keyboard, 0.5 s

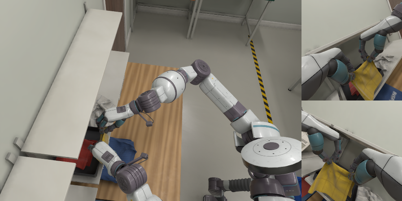R -149 944 501, -46 87 -19, -87 -49 -12, 0, tips 23 53 152, 30 72 155, 6 69 153. L -160 946 393, -34 87 36, 74 48 -47, 0, tips 23 -52 151, 30 -70 154, 6 -66 152. Base. Camera 2194, 5 81 58, 100 -7 0

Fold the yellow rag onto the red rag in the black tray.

R> a52 f12 w3 j2 L> a52 f12 w4 i1 j1
